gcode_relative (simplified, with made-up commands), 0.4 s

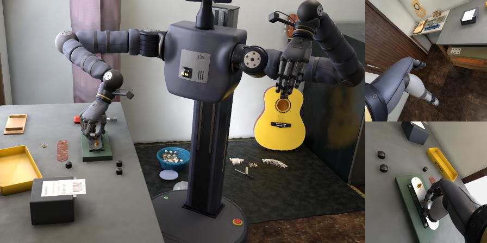R 468 -209 37, 0 0 -100, 98 -18 0, 1, tips 18 35 107, 18 58 109, 6 43 74, -10 40 66, -21 39 59. L 373 409 346, 0 0 -100, -100 0 0, 96, tips 15 12 123, 21 -106 124, 4 -106 125, -13 -107 122, -28 -104 102. Camera 1607 669 740, -83 -39 -40, -45 89 6

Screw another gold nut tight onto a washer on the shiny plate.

T1 G91 G1 X0.3 Y-0.5 Z-0.8 A-0.1 B0.0 C-2.4 S0.5
T1 M100 (thumb) 1.7 16.6 -12.0
T1 M100 (index) 3.5 -15.4 -13.4
T1 M100 (middle) 0.0 -0.1 -3.2
T1 M100 (ring) 0.0 0.0 -3.1
T1 M100 (little) -0.2 -0.1 -3.0
T2 G91 G1 X0.1 Y-0.1 Z0.0
